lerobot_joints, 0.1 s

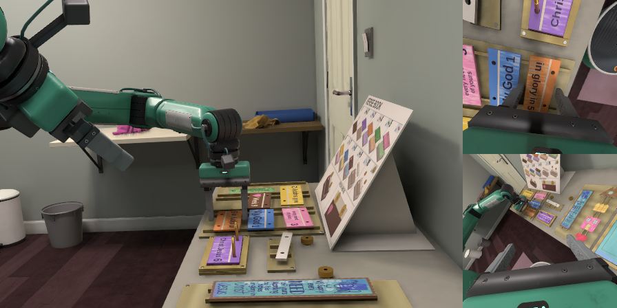R joints 56 33 -27 116 -89 87 18, 557 -89 283, 14 78 -60, 78 -47 -42, 110. L joints 72 62 -79 102 -100 87 -39, 584 374 24, 0 1 -100, -98 -19 0, 66. Torso joints 544. Camera 870 -590 354, -26 95 -18, 96 26 -6
{"right_j1.pos": 56.1, "right_j2.pos": 33.0, "right_j3.pos": -26.9, "right_j4.pos": 115.8, "right_j5.pos": -89.1, "right_j6.pos": 86.7, "right_j7.pos": 18.2, "right_grip.pos": 100, "left_j1.pos": 72.4, "left_j2.pos": 61.9, "left_j3.pos": -78.6, "left_j4.pos": 102.4, "left_j5.pos": -100.0, "left_j6.pos": 87.1, "left_j7.pos": -38.9, "left_grip.pos": 60, "t1.pos": 544.3}

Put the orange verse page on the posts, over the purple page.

{"right_j1.pos": 56.1, "right_j2.pos": 33.0, "right_j3.pos": -26.9, "right_j4.pos": 115.8, "right_j5.pos": -89.1, "right_j6.pos": 86.7, "right_j7.pos": 18.2, "right_grip.pos": 100, "left_j1.pos": 71.9, "left_j2.pos": 61.8, "left_j3.pos": -78.7, "left_j4.pos": 102.3, "left_j5.pos": -100.4, "left_j6.pos": 86.5, "left_j7.pos": -38.9, "left_grip.pos": 60, "t1.pos": 544.4}
